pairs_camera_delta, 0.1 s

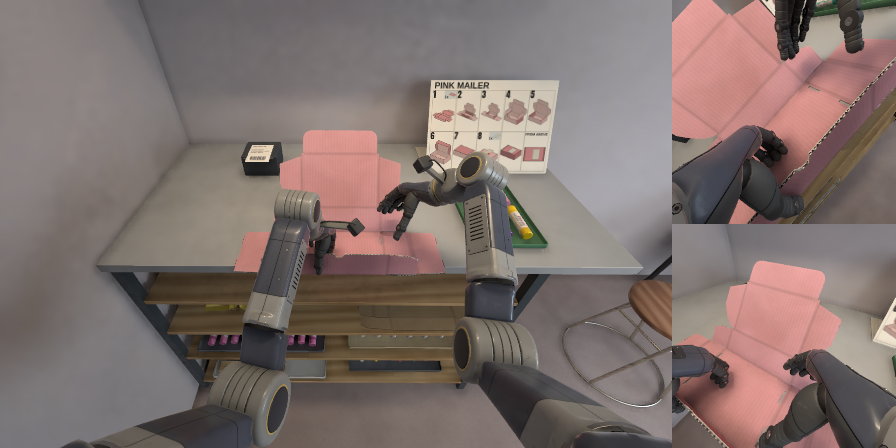R 130 -8 723, -49 74 45, -19 -60 78, 94, tips 15 -8 124, 21 101 125, 4 101 126, -13 106 121, -27 101 104. L -29 85 734, -3 82 57, -25 54 -80, 59, tips 15 -7 124, 21 -82 125, 4 -80 125, -12 -76 122, -28 -78 109. Base. Head 0 42. Camera 1427, 0 -74 -67

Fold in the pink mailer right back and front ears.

R: position x=+37 y=-25 z=+13 rotation rx=-2.9 ry=+7.7 rz=-1.1 grip=+2 thumb thumb_x=+1 thumb_y=-5 thumb_z=-2 index index_x=+0 index_y=+4 index_z=-1 middle middle_x=+0 middle_y=+6 middle_z=+0 ring ring_x=+1 ring_y=+1 ring_z=+1 little little_x=-1 little_y=+3 little_z=-2 | L: position x=-1 y=+10 z=+4 rotation rx=-1.8 ry=-0.4 rz=+0.7 grip=-2 thumb thumb_x=+0 thumb_y=-2 thumb_z=+0 index index_x=+0 index_y=+3 index_z=+0 middle middle_x=+0 middle_y=+0 middle_z=+0 ring ring_x=+0 ring_y=+0 ring_z=+0 little little_x=+0 little_y=+0 little_z=+0 | base forward=+0 left=+0 turn_left=+0.0 | head pan=+0.1 tilt=+0.1
